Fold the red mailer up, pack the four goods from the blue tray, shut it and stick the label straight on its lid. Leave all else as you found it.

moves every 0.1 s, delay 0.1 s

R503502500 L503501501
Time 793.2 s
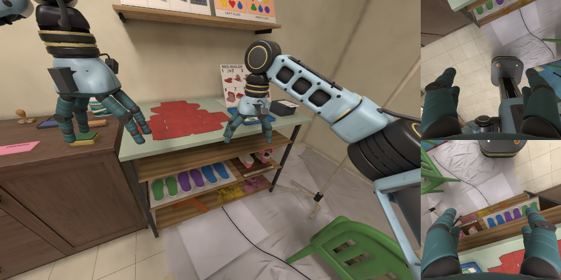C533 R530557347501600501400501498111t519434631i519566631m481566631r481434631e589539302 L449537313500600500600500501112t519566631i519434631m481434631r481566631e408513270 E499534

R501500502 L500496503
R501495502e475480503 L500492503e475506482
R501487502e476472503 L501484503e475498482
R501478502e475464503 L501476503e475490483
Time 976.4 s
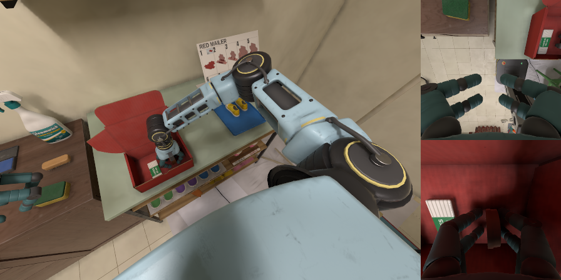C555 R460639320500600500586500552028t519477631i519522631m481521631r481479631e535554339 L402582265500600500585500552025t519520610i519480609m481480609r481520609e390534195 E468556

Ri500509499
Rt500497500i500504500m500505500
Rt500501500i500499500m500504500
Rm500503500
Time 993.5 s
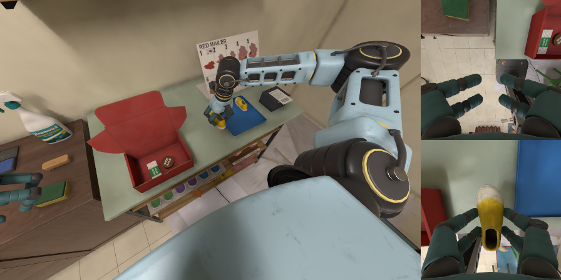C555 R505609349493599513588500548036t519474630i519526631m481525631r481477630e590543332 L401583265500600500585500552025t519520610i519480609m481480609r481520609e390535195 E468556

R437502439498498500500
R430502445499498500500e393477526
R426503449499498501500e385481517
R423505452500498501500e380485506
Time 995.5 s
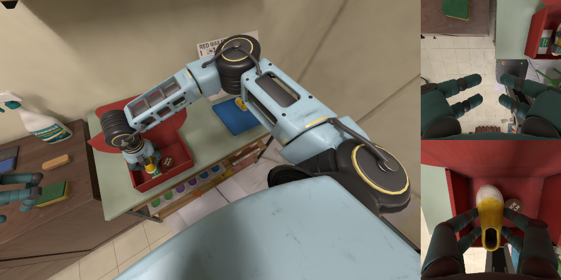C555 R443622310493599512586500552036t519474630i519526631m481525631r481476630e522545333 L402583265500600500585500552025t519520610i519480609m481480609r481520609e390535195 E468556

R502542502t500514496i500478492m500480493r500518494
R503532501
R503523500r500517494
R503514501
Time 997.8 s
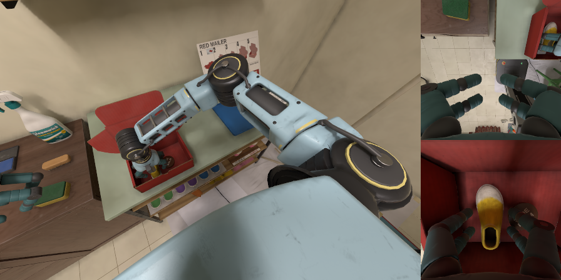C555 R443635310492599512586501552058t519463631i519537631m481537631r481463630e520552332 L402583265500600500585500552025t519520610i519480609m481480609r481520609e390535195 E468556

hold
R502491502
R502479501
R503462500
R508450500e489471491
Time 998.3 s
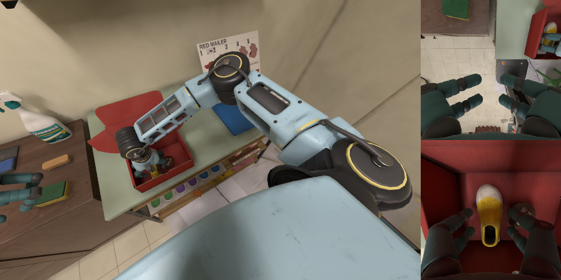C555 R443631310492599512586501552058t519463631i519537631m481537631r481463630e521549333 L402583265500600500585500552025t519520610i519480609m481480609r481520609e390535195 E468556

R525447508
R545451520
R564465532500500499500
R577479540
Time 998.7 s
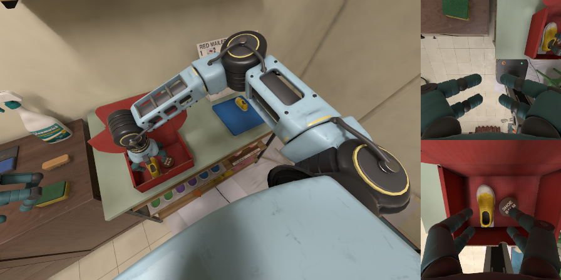C555 R451615312491599512586501552058t519463631i519537631m481537631r481463630e534539338 L402583265500600500585500552025t519520610i519480609m481480609r481520609e391535195 E468556

R583490545
R585496547500501499500
R585499548500502499500
R584501549e562499493
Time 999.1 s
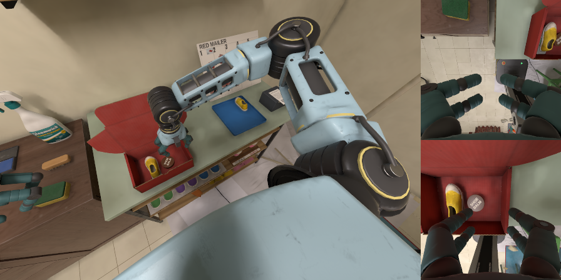C555 R475610325491599512586502552058t519463631i519537631m481537631r481463630e562539340 L402583265500600500585500552025t519520610i519480609m481480609r481520609e390535195 E468556

R582502554500502498500e557500488
R578504558500502498500
R572505565
R565507571500502498500
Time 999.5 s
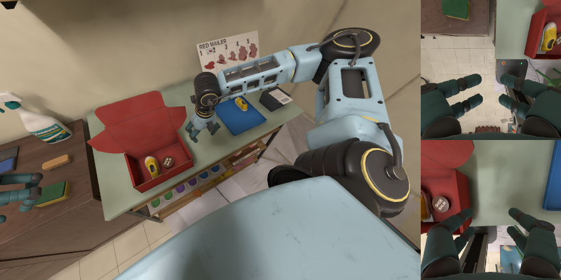C555 R498611341492599512587501550058t519463631i519537631m481537631r481463630e587543333 L401583265500600500585500552025t519520610i519480609m481480609r481520609e390535195 E468556

R559508577
R555509580500502499500
R552510581
R550510582e484495510
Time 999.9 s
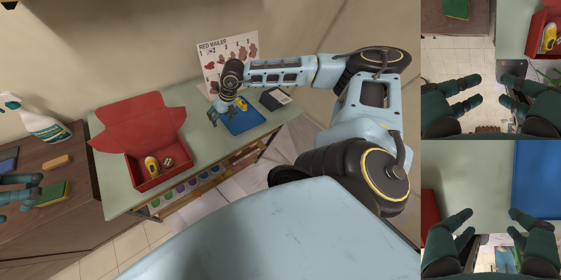C555 R516612364493599512587501549058t519463631i519537631m481537631r481463630e595547328 L401583265500600500585500552025t519520610i519480609m481480609r481520609e390535195 E468556

R550510582501502499500
R549509583
R549509583501502500500
R547509582
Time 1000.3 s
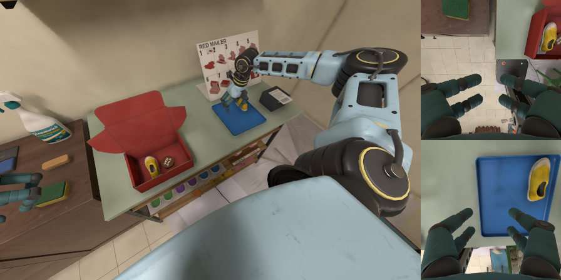C555 R531615389493599512588501547058t519463631i519537631m481537631r481463630e591547331 L401582265500600500585500552025t519520610i519480609m481480609r481520609e390535195 E468556

R542509574501501500500
R534509564501501500500
R523507544
hold
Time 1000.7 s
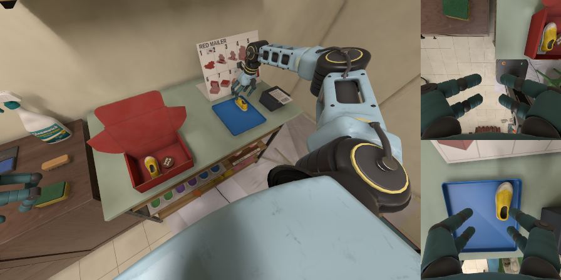C555 R544617411493599511589501546058t519463631i519537631m481537631r481463630e578551337 L401582265500600500585500552025t519520610i519480609m481480609r481520609e390535194 E468556

hold
hold
hold
hold
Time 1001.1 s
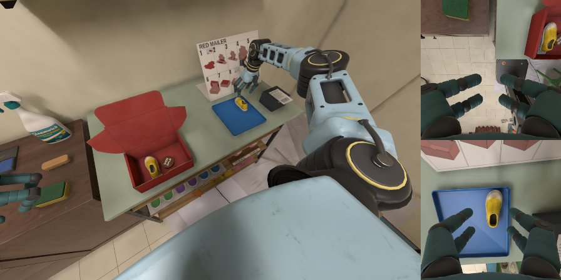C555 R546617415493599512589500546058t519463631i519537631m481537631r481463630e576552338 L401582265500600500585500552025t519520610i519480609m481480609r481520609e390535194 E468556

hold
hold
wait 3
R502518502499505500500t500502500i500496500m500496500r500504500
R503534501499509500500t500508499i500488499m500487499r500513499
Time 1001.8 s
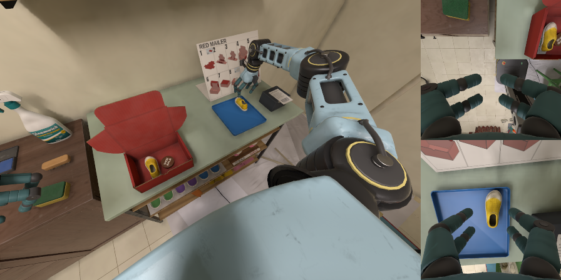C555 R546617415493599513589500545058t519463631i519537631m481537631r481463630e576552338 L401582265500600500585500552025t519520610i519480609m481480609r481520609e390535194 E468556

R503548500499509500500t500503500i500495500m500495500r500505500
R502551502500507500500t500510499i500486498m500486498r500514498
R501544503t500498501i500504501m500504501r500496501
R501535504
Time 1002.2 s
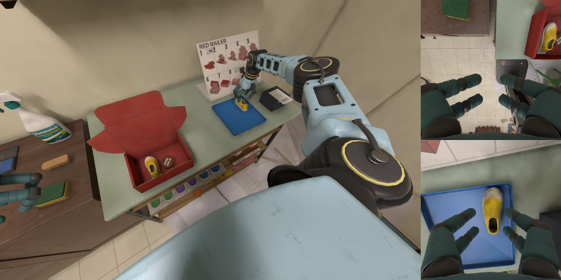C555 R547630414495599513593500537041t519470630i519527630m481527630r481473630e573558339 L401582265500600500585500552025t519520610i519480609m481480609r481520609e390535194 E468556

R500525504i500508501
R500519504t500498500i500504500
R500513504
hold
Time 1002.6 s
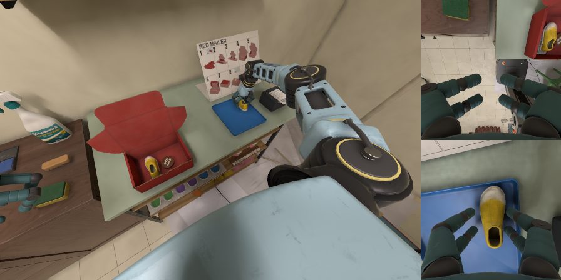C555 R547637414495599513593500536051t519466631i519534631m481533631r481467631e571562339 L401582265500600500585500552025t519520610i519480609m481480609r481520609e390535194 E468556

hold
hold
Rt500506500i500494500m500494500r500506500
Rt500512500i500488500m500488500r500512500
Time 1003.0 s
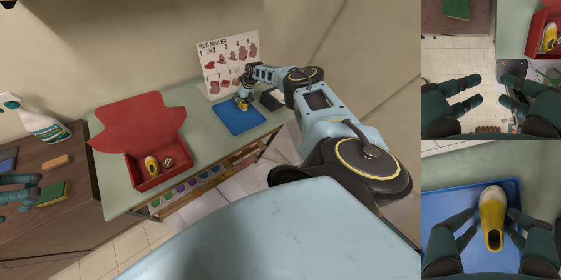C555 R547638414495599513593499536050t519467631i519533631m481533631r481467631e571562339 L401582265500600500585500552025t519520610i519480609m481480609r481520609e390535194 E468556

Rt500512500i500488500m500488500r500512500
Rr500508500
Rt500506498i500490497m500491497r500506498
Rt500512495i500480493m500481493r500516494
Rt500517493i500473489m500474489r500523490
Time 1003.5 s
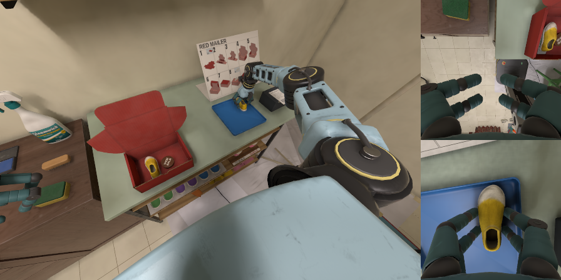C555 R547638414495599513593499536037t519473631i519527631m481526631r481475631e571562339 L401582265500600500585500552025t519520610i519480609m481480609r481520609e390535194 E468556

Ri500474490m500476490r500523491
R500502505i500476491m500477491
R500497505r500522492
R500490505
R500476504
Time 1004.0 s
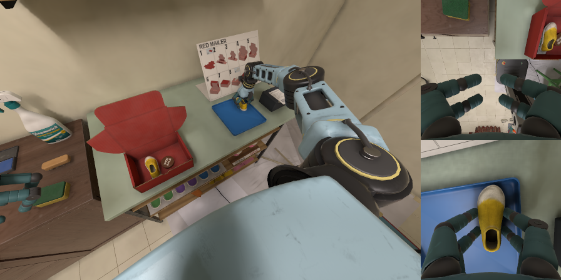C555 R547637414495599513593499536036t519474630i519526631m481525631r481476631e571561339 L401582265500600500585500552025t519520610i519480609m481480609r481520609e390535194 E468556

R500466504e512465499
R501470503
hold
hold
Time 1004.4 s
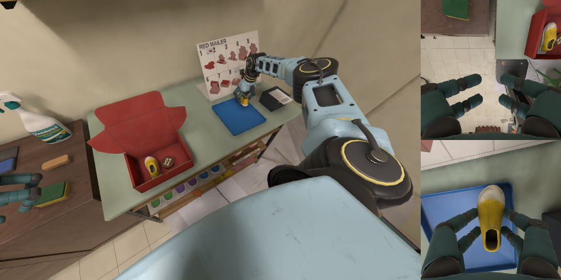C555 R547628414496599514593499536036t519474630i519526631m481525631r481476631e575556338 L401583265500600500585500552025t519520610i519480609m481480609r481520609e390535194 E468556

hold
hold
hold
R499483503499500501500
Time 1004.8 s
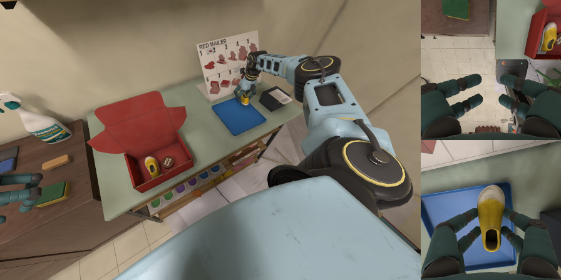C555 R547627414496599513593499536036t519474630i519526631m481525631r481476631e575555338 L401583265500600500585500552025t519520610i519480609m481480609r481520609e390535194 E468556

R497464499
R489451482499499501500
R478452462
R467466443499497500500
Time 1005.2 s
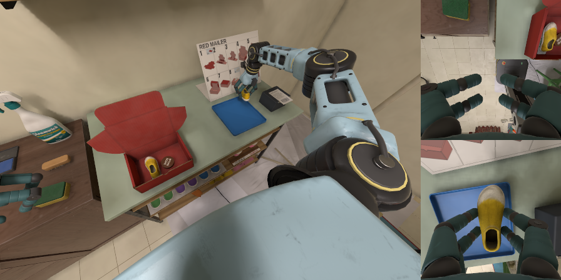C555 R544615409495599513593500537036t519474630i519526631m481525631r481476631e582549336 L401583265500600500585500552025t519520610i519480609m481480609r481520609e390535194 E468556

R460481431499497500500
R456492425499496500500
R454498422499496501500
R453499421499496501500e501488498
